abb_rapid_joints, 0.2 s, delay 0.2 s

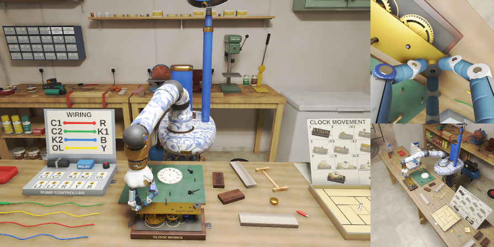R joints 0 62 -23 48 21 73 63, 682 -102 98, 1 0 -100, 16 -99 1, 20, tips 0 -17 146, 16 8 146, -16 10 147. Torso joints 580. Base. Camera 1315 72 651, -93 -3 -38, -3 100 0
MoveAbsJ [0.4,61.7,-22.6,48.0,20.6,72.9,63.2], vmax, fine, tool0;
g_MoveTo 19.7;
Set_thumb [0.0,-16.9,145.8];
Set_index [16.4,8.2,145.8];
Set_middle [-15.5,9.8,146.5];
Set_torso [579.8];
Set_base [0.0,0.0,0.0];

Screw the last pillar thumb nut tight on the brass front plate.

MoveAbsJ [-3.6,63.1,-33.2,48.7,30.5,74.2,110.9], vmax, fine, tool0;
g_MoveTo 4.7;
Set_thumb [0.0,-9.2,142.3];
Set_index [4.9,6.3,140.8];
Set_middle [-5.4,2.3,141.3];
Set_base [0.1,-0.1,0.0];
